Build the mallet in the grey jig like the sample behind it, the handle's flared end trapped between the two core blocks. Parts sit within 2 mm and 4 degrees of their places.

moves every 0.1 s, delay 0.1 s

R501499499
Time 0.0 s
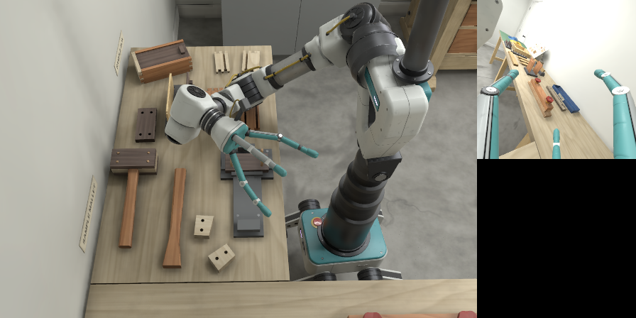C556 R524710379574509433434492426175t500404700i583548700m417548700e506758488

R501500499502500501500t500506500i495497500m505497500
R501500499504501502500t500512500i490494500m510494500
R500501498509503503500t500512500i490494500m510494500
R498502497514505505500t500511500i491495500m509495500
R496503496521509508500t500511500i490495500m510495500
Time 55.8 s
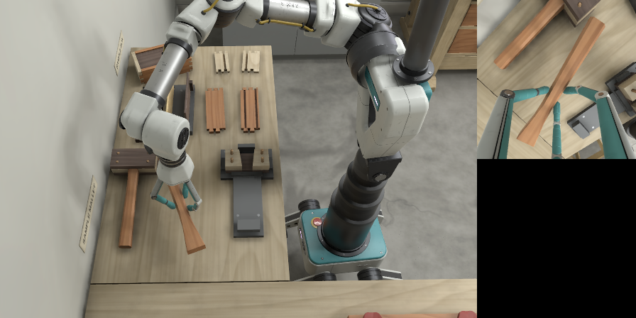C556 R462758394500600500591500542031t500476700i518512699m482511698e489668477

R531493512500443500500e500497518
R532497512500442500500e499501520
R533498512500442500500
R533499512501442500500
R533499512501442500500
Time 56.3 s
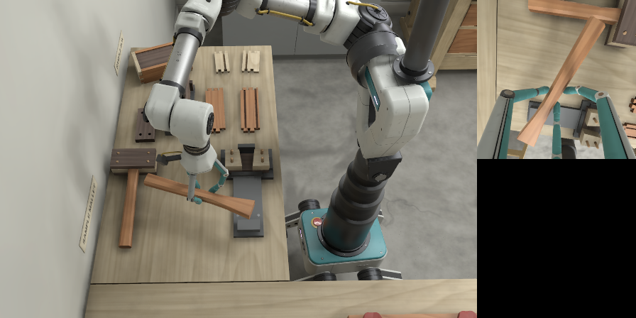C556 R476755400499600500525501597031t500476700i518512699m482511698e490667486

R533499511501442499500
R533499512501442499500
R532499512501442500500e499506515
R532499512501442500500e500504512
R531499511501442500500e499506512
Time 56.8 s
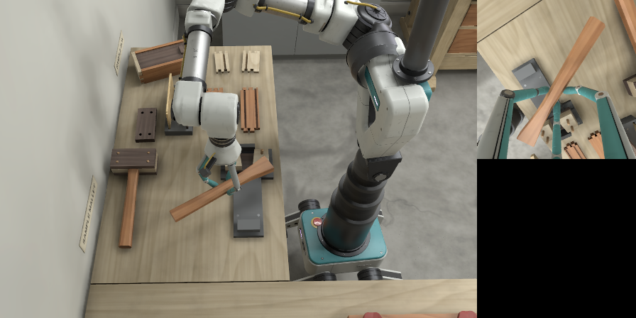C556 R490755405499600500441499580031t500476700i518512699m482511698e489669492

R529500510501443499500e499507509
R524503509501449499500
R520509507501456499500
R514513504500468500500
R509517502500479500500
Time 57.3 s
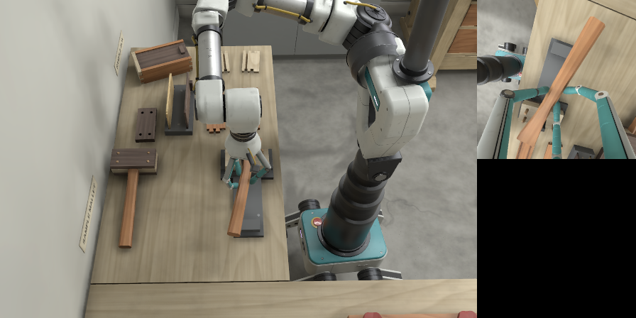C556 R500757410499600501401499515031t500476700i518512699m482511698e489672496

R506515501500489500500
R503511500
hold
hold
hold
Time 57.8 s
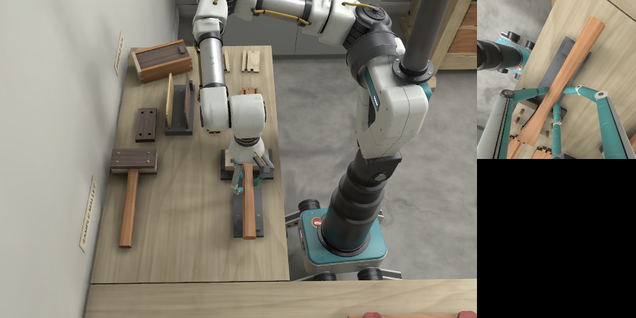C556 R502763410499600500400499500031t500476700i518512699m482511698e488676496

R501499499
R500500499500500499500
R500501500499500498500
R500501500498500497500
R500501500
R500502499
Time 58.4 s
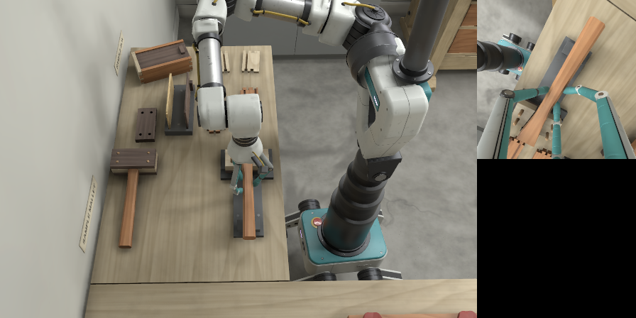C556 R502764410502600499400502501031t500476700i518512699m482511698e488678497

R501504499499500499500
R501505499
R501505499
R501505499
R501505499
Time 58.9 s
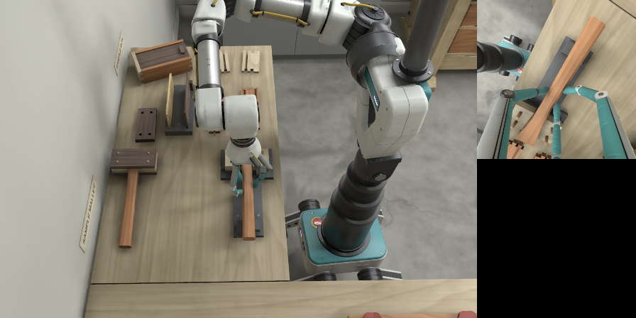C556 R502766410503600498400503500031t500476700i518512699m482511698e487680499

R501505499
R501505499
R501505499
R501505499
R502505500
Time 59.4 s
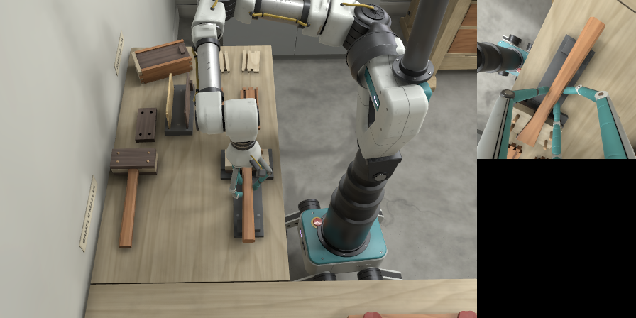C556 R502769410503600498400503500031t500476700i518512699m482511698e487681498

R502505500
hold
R501501499
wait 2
R501501499t500486500i515509501m485508501
Ri519511503m481511503
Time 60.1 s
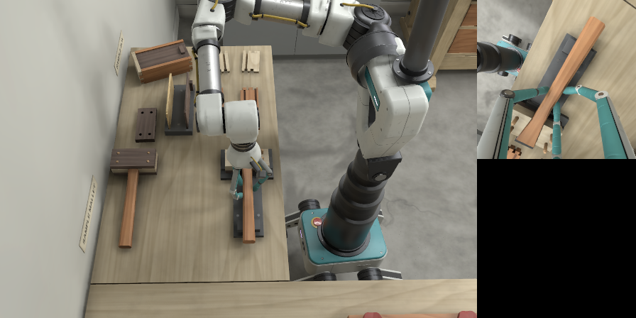C556 R502770410503600498400503501031t500476700i518512699m482511698e487682498

Rt500486500i520512503m480512503
Rt500489499i518510500m482511500
Rt500495500i514507498m485508498
Rt500499500i510505498
Rt500503501m496502500
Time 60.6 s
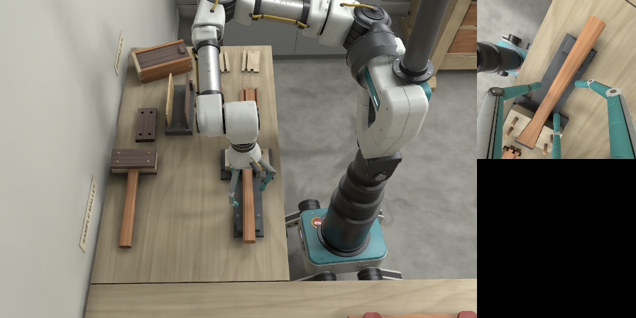C556 R502771410503600498400503501088t500457699i546527701m453528700e487683498

Rt500502500
hold
hold
R501495499t500485500i497498500m503498500
R501489500t500484500i498499500m502499500
R498477502500504501500i499499500
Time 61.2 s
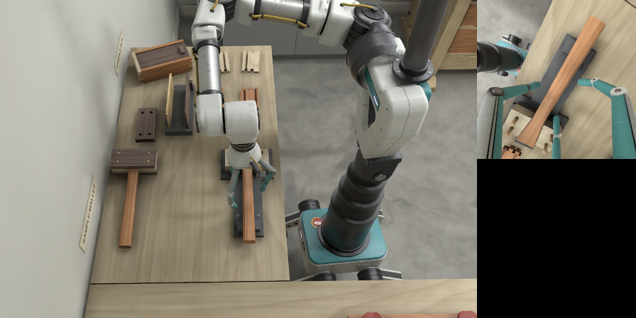C556 R502770410503600498400503500096t500450700i549529700m450529700e487682498

R495468505500509503500e506477510
R490463510499519505500
R484466516497529507500
R476475525494540509500
R469485532491548511500
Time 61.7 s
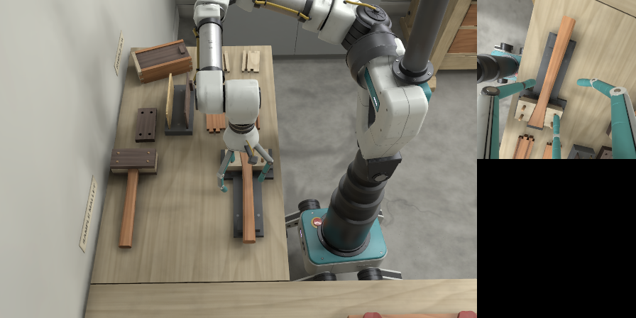C556 R497757414495600495404497526100t500444699i549528700m451528700e490673503

R463493537488552512500
R459498540485553513500e521496552
R457500541482553512500e524500556
R457500542479552511500
R457500541477551508500
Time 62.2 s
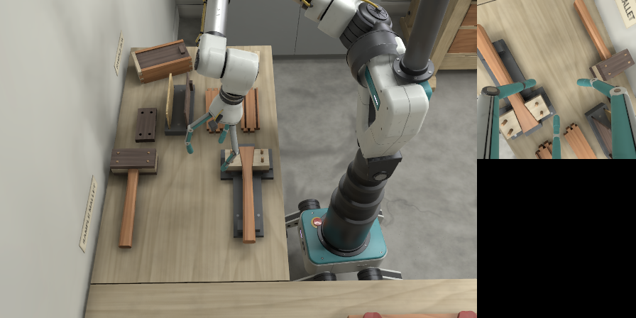C556 R478754431471595487452497588100t500444699i549528700m451528700e498669525

R456500541477550504500
R454499541478550498500
R452498540480550492500
R451498540484550485500e509513515
R450498539487551479500e500509503
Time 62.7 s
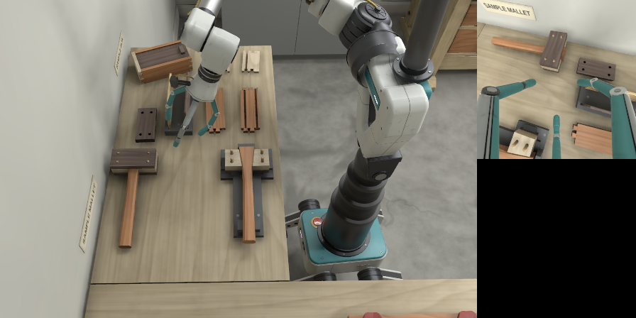C556 R456754450460590485528527592100t500444699i549528700m451528700e509677545

R450500538491551476500e490506491
R451503537494552476500e484505481
R456511533497550478500
R462519528499548481500
R471526522501540485500
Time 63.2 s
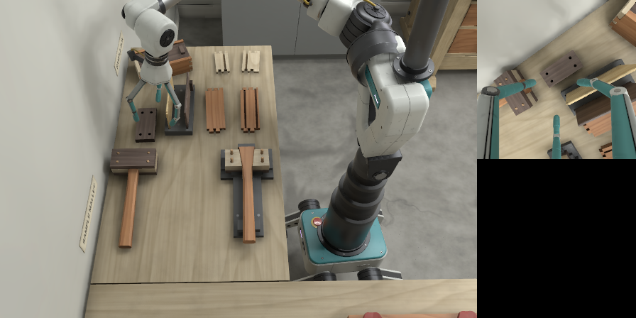C556 R437757468487599495591514539100t500444699i549528700m451528700e505680540

R478527516503531489500
R488521510503519494500
R494514505502510498500
hold
hold
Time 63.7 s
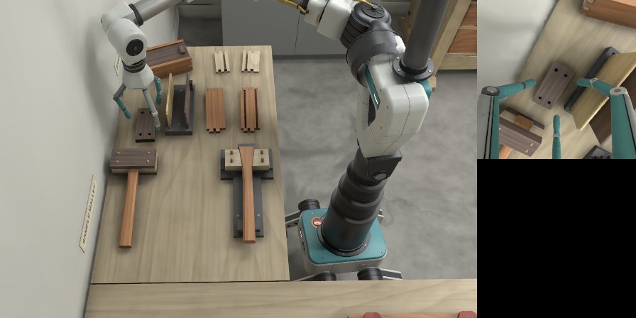C556 R430767474500600500600500503100t500444699i549528700m451528700e498685531

R501499499
hold
hold
R501509499
R501519498
R502525499
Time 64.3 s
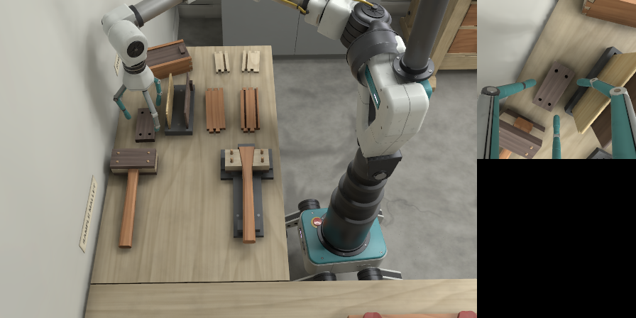C556 R429769474499600500600501503100t500444699i549528700m451528700e498686531

R501523499
R501514499
hold
R501501499500500500500
R502499499
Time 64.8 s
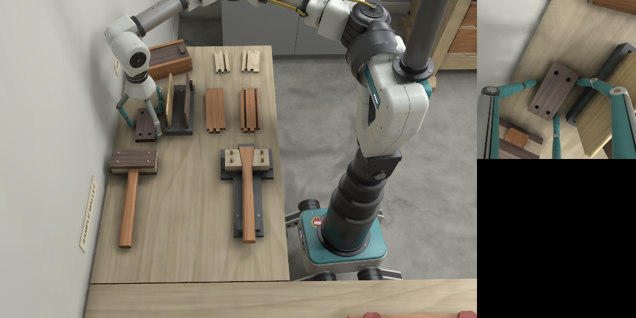C556 R429777474500600500600500503100t500444699i549528700m451528700e497690531

hold
Rt500514500i490494500m510494500
R501498499i488493500m512493500
hold
Rt500504500i495497500m505497500
Rt500506500i494495499m506495499
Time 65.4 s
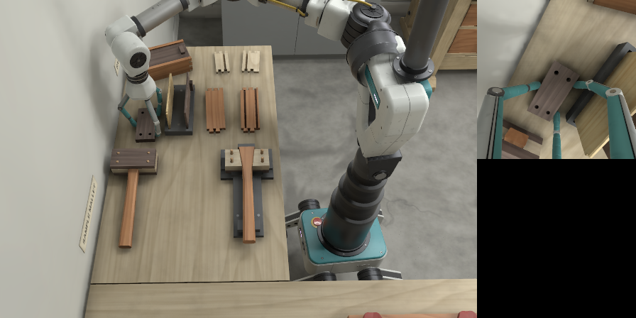C556 R430777474500600500600500503078t500455700i539523700m461524700e497690531

Rt500508500i493494499m508493498
Rt500510499i493492498m508492497
Rt500512499i493492499m507491498
Rt500514498i494491499m505491499
Rt500516497i496490499m502491500
hold
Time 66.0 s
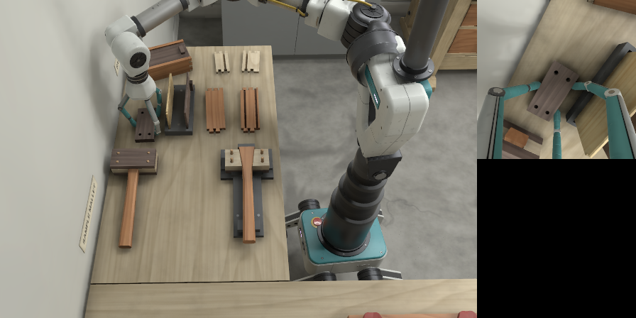C556 R430777474500600500600500503072t500455700i535522699m465521699e497690531

hold
R501493499
R501487499
R501475499
R502464499
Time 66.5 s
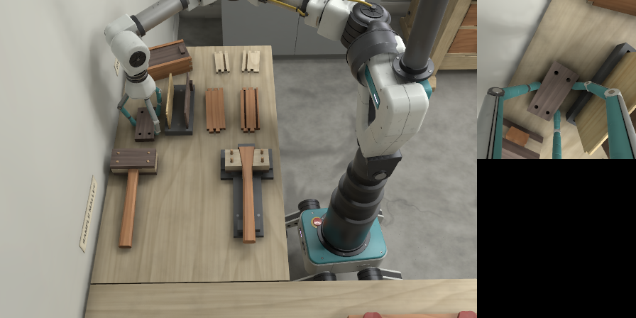C556 R429776474500600500600500503072t500456699i535522699m465522699e497689531

R504452498500502500500e503478501
R507446496500504500500
R516450491500510500500
R525458485500517500500
R538473479500526499500
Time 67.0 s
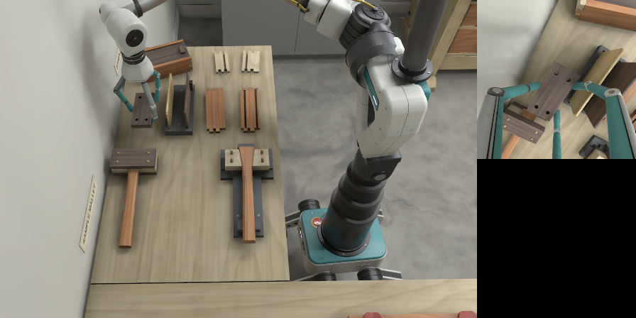C556 R431757473499600500600501498072t500456699i535522699m465522699e499680532

R549484473500532499500
R560493466500537499500
R567496462500539500500e506488504
R572498460500540500500e504487500
R574499459500540499500e501487495
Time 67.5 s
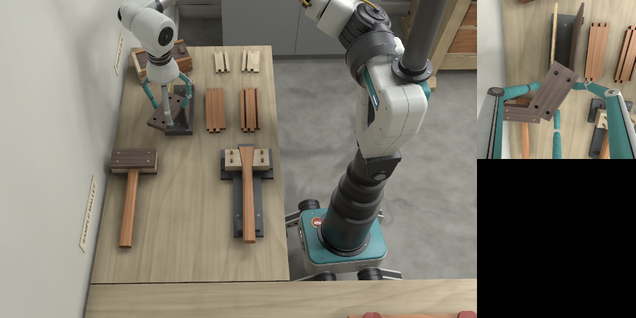C556 R453750461499600500588501452072t500456699i535522699m465522699e502674535

R575499458500540499500e498486490
R573499459500540499500e496483483
R570499461500540499500
R564499464500539499500
R554500470500536499500
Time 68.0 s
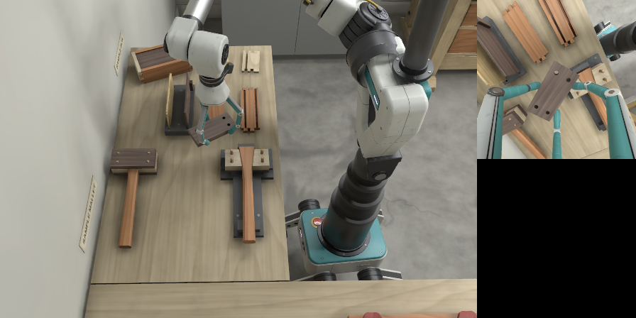C556 R485749443499600501545501411072t500456699i535522699m465522699e501666528

R544501475500530499500e497482477
R532505482500522499500e507465477
R521510488500515499500e517449474
R511516494e517456479
R504519498e509477486
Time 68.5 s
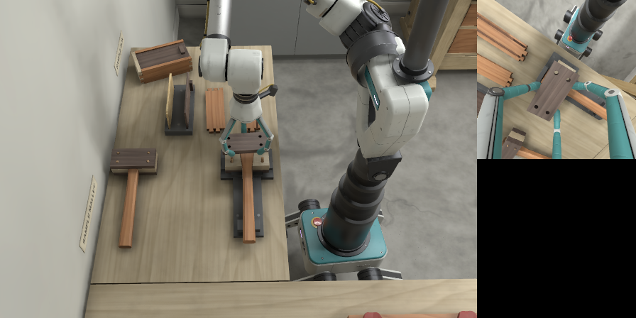C556 R503752432500600502504502400072t500456699i535522699m465522699e502652515

R501518500e502494493
R500513500e500498496
Re500500499
hold
hold
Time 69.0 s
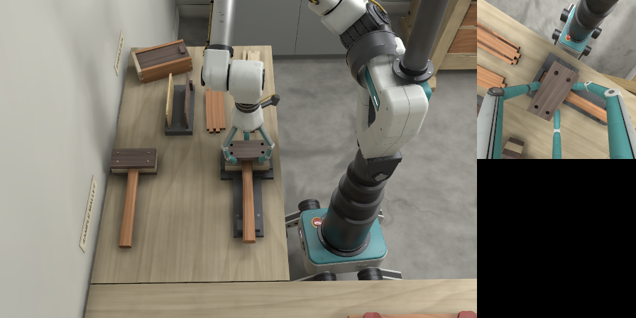C556 R504758432501600501501501400072t500456699i535522699m465522699e504645510

hold
R501500499500501501500
R501501499499501501500e503496499
R502503499e503494499
R502504500e503495497
R501505499500500501500
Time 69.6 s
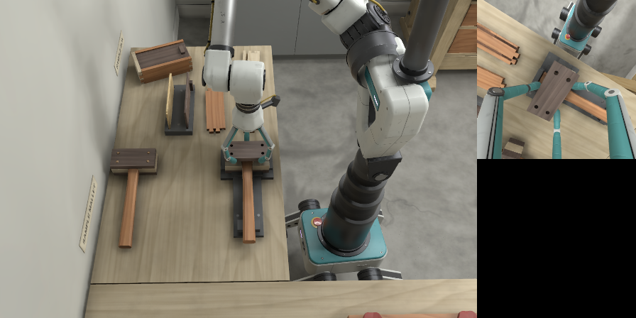C556 R504759432500600500500500400072t500456699i535522699m465522699e505644509

R500506499
R501505499
R502505499e499500498
R501505499e500499498
R501505499e500499497
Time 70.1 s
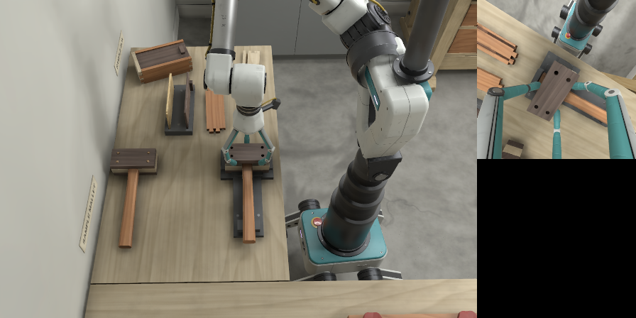C556 R504762432499600500500500400072t500456699i535522699m465522699e505643508

R501506499e499500498
R501505499e499500498
R501504499e499501499
R501502499e500500500
hold
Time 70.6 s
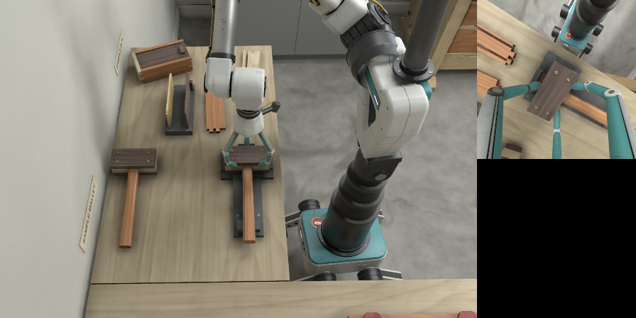C556 R504765432499600500500500400072t500456699i535522699m465522699e505642505

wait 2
Rt500501500i501500500m499500500
R501499499t500501500i500500501m500500501
Rt500499500i501500500m499500500
R501498499t500499500i501500500m498500500
R501495499t500498500i502500500
R501491500t500498500i503501500m497501500
R501484500t500492500i509504500m491504500
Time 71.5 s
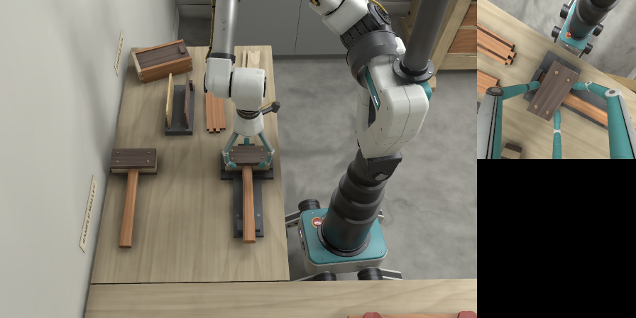C556 R504764432499600500500500400076t500453699i537523700m463523699e505642505

R501477499t500488500i513506500m487506500
R499469497499498502500t500488500i513506500m487506500
R496462494498496504500
R488458490496492509500
R481457485494488513500
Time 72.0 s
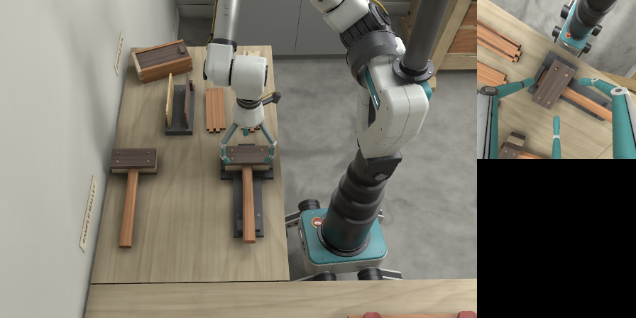C556 R503754431497600499503499400108t500439699i552530700m448530700e510638509

R472460479492484519500
R467465475491481522500
R467473475490481523500
R470481477491482520500
R478489483493487515500
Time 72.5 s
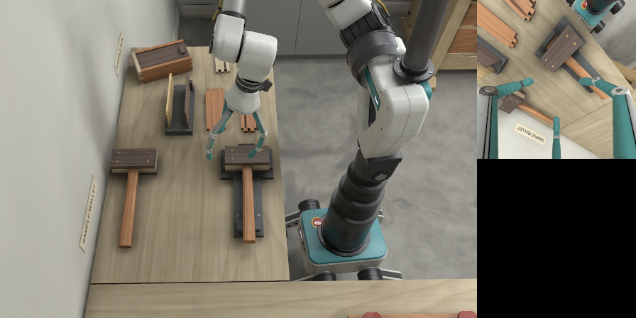C556 R489737422473595484527492404110t500438699i553531700m447530700e516632514

R486495489496491510500
R494498494498496506500
R499499497499498503500
hold
hold
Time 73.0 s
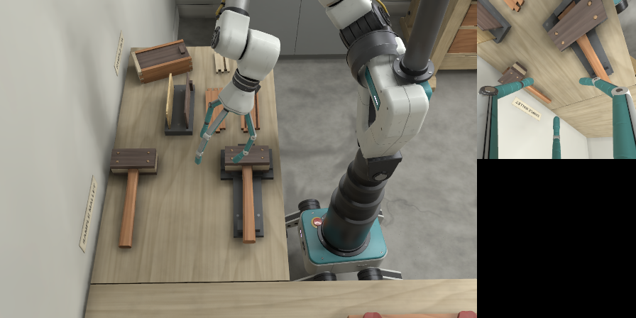C556 R481734417461588473541491409110t500438699i553531700m447530700e517632516

hold
hold
hold
hold
hold
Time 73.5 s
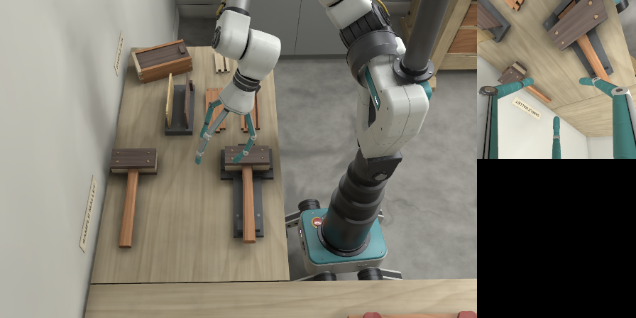C556 R482734417461588473542491410110t500438699i553531700m447530700e517632516

hold
hold
hold
hold
hold
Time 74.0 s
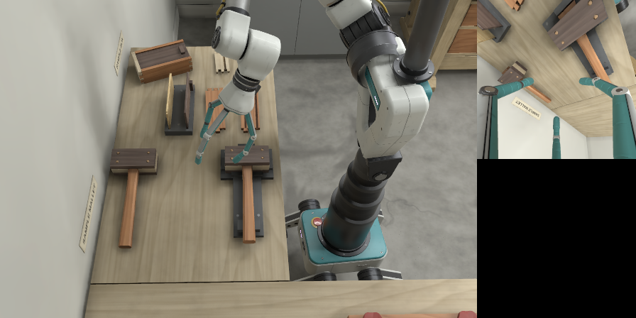C556 R482734417461588473542491410110t500438699i553531700m447530700e517632516

done
